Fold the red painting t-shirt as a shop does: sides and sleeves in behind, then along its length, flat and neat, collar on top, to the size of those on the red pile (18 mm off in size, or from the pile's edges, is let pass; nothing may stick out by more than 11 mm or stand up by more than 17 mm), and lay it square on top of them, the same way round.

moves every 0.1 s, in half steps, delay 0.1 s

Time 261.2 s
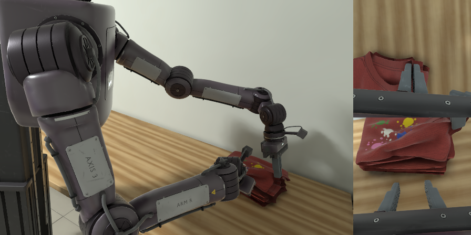C521 R569627432543568560581500442045e478589343 L602614438526594479437500423003e507551470

L494468513e501496504
L494470513e505490503
L494470515e507484507
L494470517e507484507
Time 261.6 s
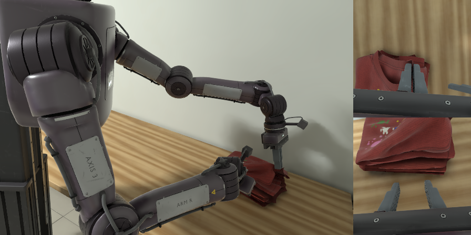C521 R569627432543568560581500442045e478589343 L601608441526594478436500423003e506551471

L497472519
L496476517
L495482511
L495488507
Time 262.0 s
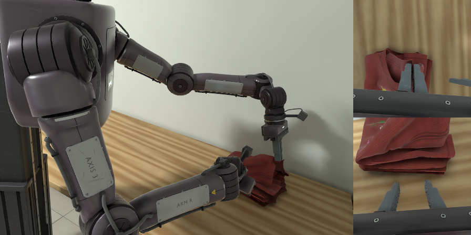C521 R569627432543568560581500442045e478589343 L601603445526594478437500423003e507548473

hold
L496496501
hold
hold
hold
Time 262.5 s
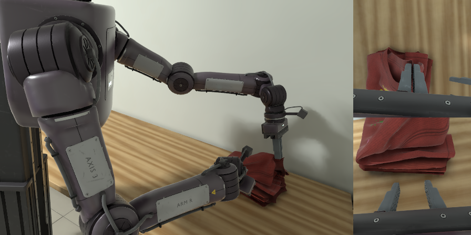C521 R569627432543568560581500442045e478589343 L601602446526594478437500423003e508548474

hold
hold
L496500499
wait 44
R501498504498500500500
R503498508496498503500
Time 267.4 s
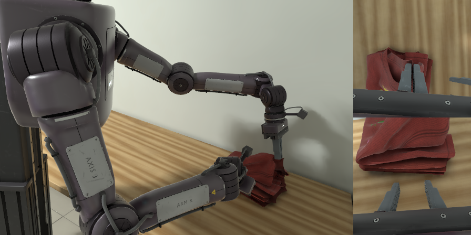C521 R569627432543568560581500442045e478589343 L601602446526594478437500423003e507548474

R506498515494494503500
R509498519492494503500
R509498521491494505500
R511496521491492505500
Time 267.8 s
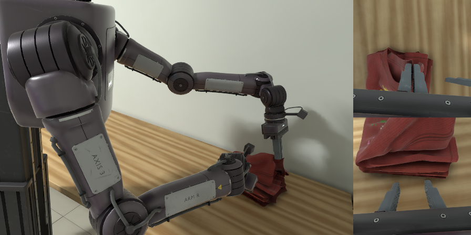C521 R571627435539571558583499444045e483587346 L601602446526594479437500423003e507548474

R511496521491492505500
R509496519491494505500
R509496519493494505500
R509496519493492505500
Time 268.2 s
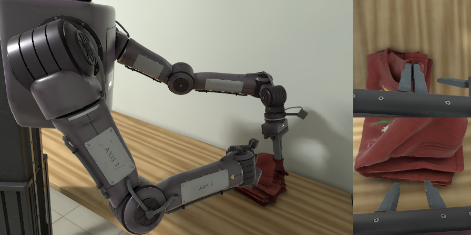C521 R574626440533577554586499449045e490584353 L601602446526594478437500423003e507548474

R511496519491492505500
R511496519491494505500
R506496515494494503500
R503496508496496501500
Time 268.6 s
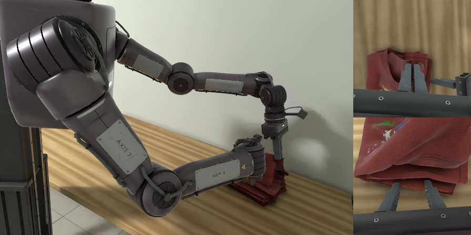C521 R576626445527582551589500454045e497579360 L601602446526594478437500423003e507548474

hold
R498498500
hold
R498498498
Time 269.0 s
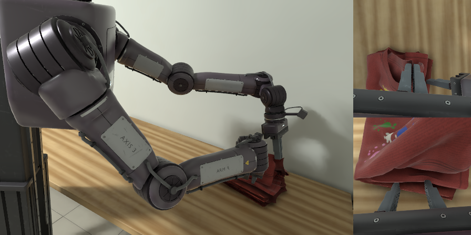C521 R577626446525583550589499455045e499577361 L601602446526594478437500423003e507548474

hold
R498498500
R503498508500500502500
R508498515
R511498519
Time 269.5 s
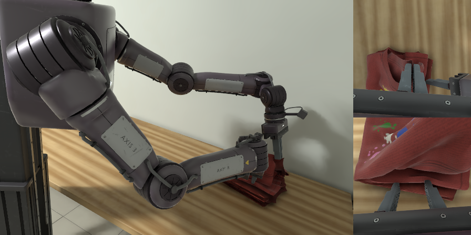C521 R577626447525583550589500455045e500576362 L601602446526594478437500423003e507548474

R511496519
R508496515
R506496513
R504500512
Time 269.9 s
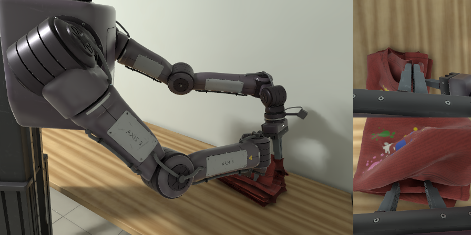C521 R580626451525583550589500455045e502573366 L601602446526594478437500423003e507548474

R506500511
R505502509
R503502510
R503500508
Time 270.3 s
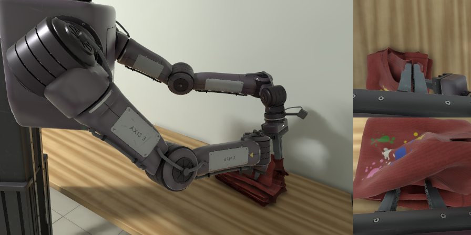C521 R582626454525583550590500455045e504571369 L601602446526594478437500423003e507548474

R503498508
R501498508
R501498508
R501498506
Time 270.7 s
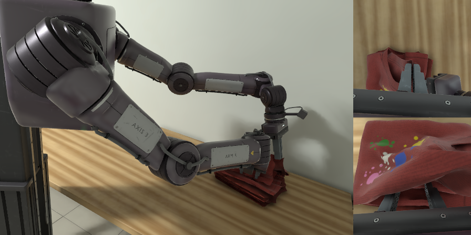C521 R583627456525583550590500455045e505569371 L601602446526594478437500423003e507548474

R503496506
R503498506
R501498506
hold
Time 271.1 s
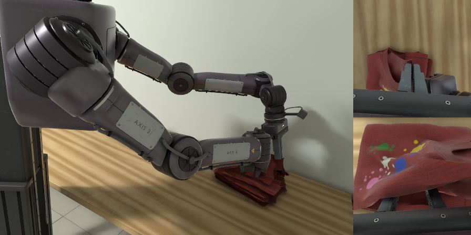C521 R584627458525583550589500455045e506567373 L601602446526594478437500423003e507548474

hold
R495494495
R495492493
R495492491
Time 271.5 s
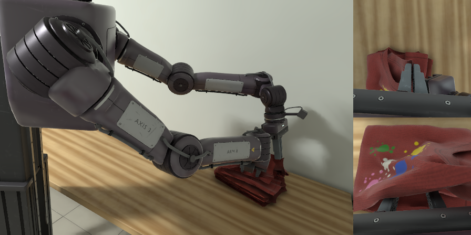C521 R584627458525583550589500455045e506567373 L601602446526594478437500423003e507548474

R492494487502498500500
R490494483
R487494482502500498500
R487492480504502497500
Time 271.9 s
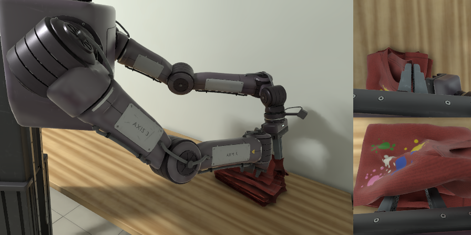C521 R583626456524583551590500456045e505569371 L601602446526594478437500423003e507548474

R484494474504502497500
R481494468504504497500
R479496467506504499500
R479496467506504499500
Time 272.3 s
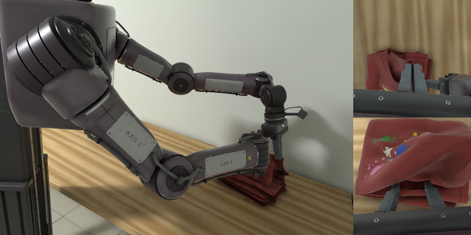C521 R580624451527581552589500454045e501575364 L601602446526594478437500423003e507548474

R479498467506504497500
R477500465505506495500
R477502465507508495500
R477502465507508495500
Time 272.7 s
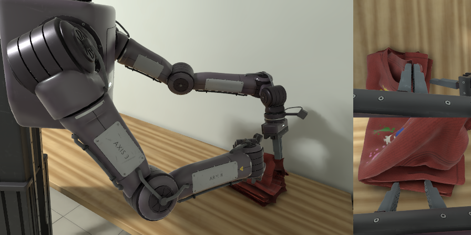C521 R576624443531578555587500451045e494581356 L601602446526594478437500423003e507548474

R477504463507508495500
R476506461509510495500
R477506463509512495500
R485502478
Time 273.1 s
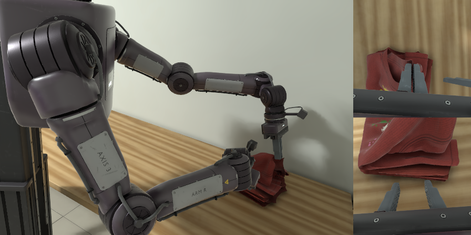C521 R571626435538573557583500445045e484587347 L601602446526594478437500423003e507548474

R493500493
hold
hold
hold
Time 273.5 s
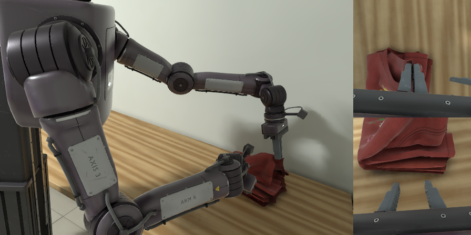C521 R569626432540571557582500442045e480588344 L601602446526594478437500423003e507548474

hold
hold
hold
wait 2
L496500499
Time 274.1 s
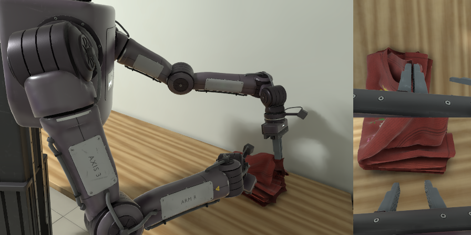C521 R569626432540571557582500442045e480588344 L601602446526594478437500423003e507548474

L497504494500498498500
L497508490
L497510490
L498512488
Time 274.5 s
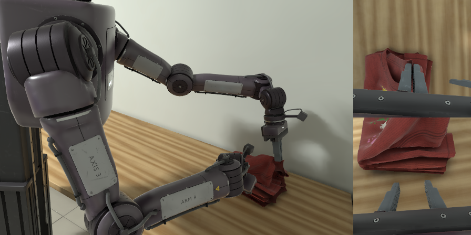C521 R569626432540571557582500442045e480588344 L601604444527594479437500422003e507549473

L498516488
L496516488
L497514490
L497514490
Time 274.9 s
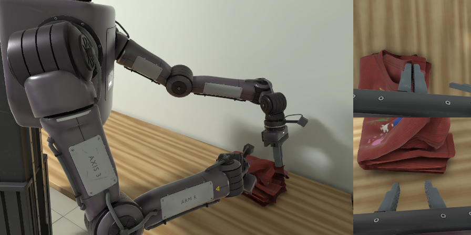C521 R569626432540571557582500442045e480588344 L602607442527594479437500422003e507550472

L497516490
L497516492
L497516492
L497516492
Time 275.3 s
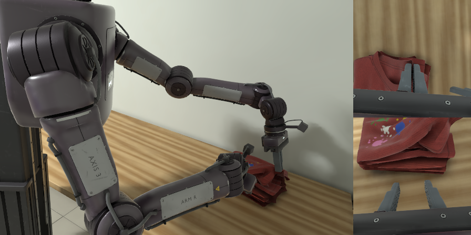C521 R569626432540571557582500442045e480588344 L602611440527594479437500422003e507551471

L497514492
L497510494
L495506497
L496502499
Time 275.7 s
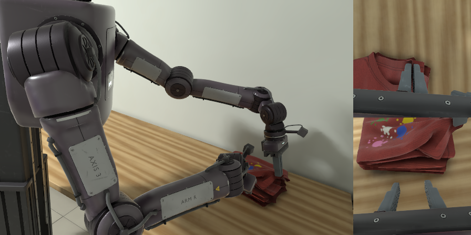C521 R569626432540571557582500442045e480588344 L602615439527594479437500422003e507551470

hold
hold
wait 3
R498498498502500500505 L496496503500502500500
R498498498502500498516 L497496507498502502500
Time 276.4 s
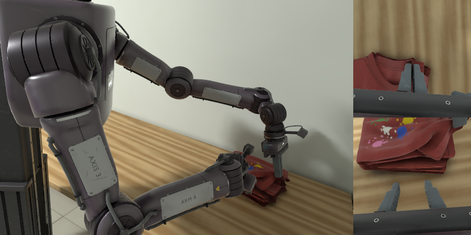C521 R569626432540571557582500442045e480588344 L602615439527594479437500422003e507551470

L497498510
R498498500500500500527 L498498512
L500498516
R498498500500500500515 L500498514
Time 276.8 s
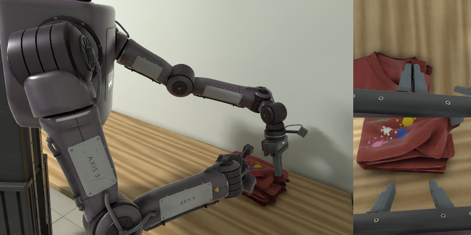C521 R569626432541571558582500442068e480588343 L603615441526594478436499423003e508549470

L499500510
R498498500500500500511 L501500510
L501502508
R498498498500500500511 L501506506
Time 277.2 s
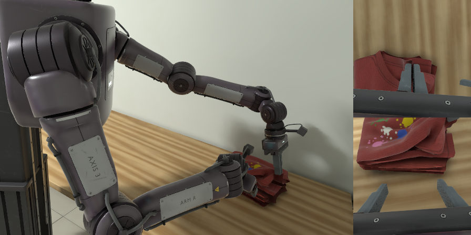C521 R569626432541571558582500442095e480588344 L604616443526594478436499423003e509546470

L499510506
R498498498500500500505 L499510506502500498500e501498494
R498498500 L497508505e499502494
L494506503500500500500e501494496
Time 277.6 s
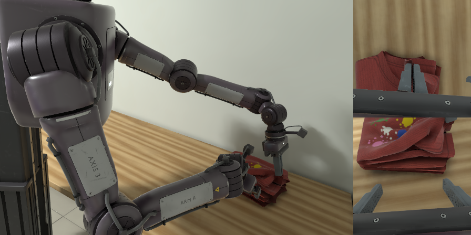C521 R569626432540571558582500442110e480588344 L606618445526594478436500423003e509545469

L494502501
hold
hold
hold
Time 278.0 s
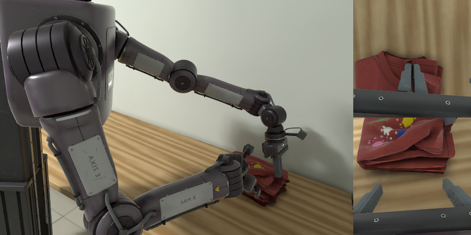C521 R569626432540571558582500442110e480588344 L606619445526594478436499423003e509545469

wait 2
L492496501
hold
L492496501
hold
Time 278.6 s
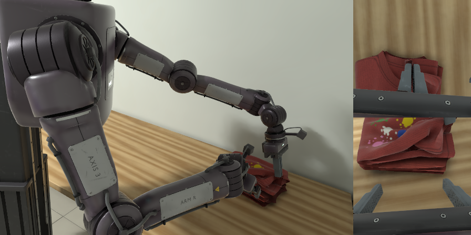C521 R569626432540571558582500442110e480588344 L606619445526594478436499423003e509545469

hold
R502498498503500495492
R506498497505502493476
R510496497507504493500 L492496499
R516494496511504492460
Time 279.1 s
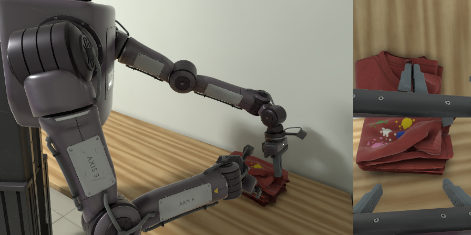C521 R570626432543569559581500442110e479588343 L606619445526594478436499423003e509545469

R518496496513502492460
R520496497513502490460
R520494499513504490470
R518494501511504492472
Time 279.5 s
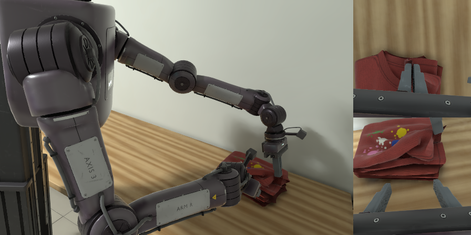C521 R574625431548560564580500440070e478589342 L605619445526594478436499423003e509545469

R517496506509504493500
R517498506507502493467
R515498508507502493500
R515498508507502493488
